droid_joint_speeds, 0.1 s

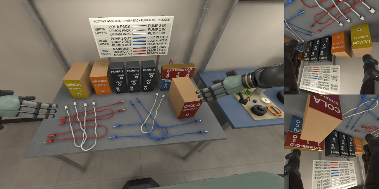R joints 96 99 -88 123 -56 10 -6, 491 -389 333, 54 38 -75, -58 82 0, 126, tips 0 -75 145, 23 74 147, 0 74 147, -23 74 147. L joints 134 101 -120 123 -64 8 -8, 489 391 335, 55 -39 -74, 58 82 0, 126, tips 0 76 145, 23 -74 147, 0 -74 147, -23 -74 147. Torso joints 816. Base. Camera 130 -7 741, 66 -9 -74, -13 -99 0

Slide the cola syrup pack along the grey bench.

[0.00, 0.00, 0.00, 0.00, 0.00, 0.00, 0.00, 0.00, 0.000, 0.000, 0.000, 0.000, 0.000, 0.000, 0.000, 0.000, 0.000, 0.000, 0.000, 0.000, 0.00, 0.00, 0.00, 0.00, 0.00, 0.00, 0.00, 0.00, 0.000, 0.000, 0.000, 0.000, 0.000, 0.000, 0.000, 0.000, 0.000, 0.000, 0.000, 0.000, 0.000, 0.073, -0.314, -0.01]
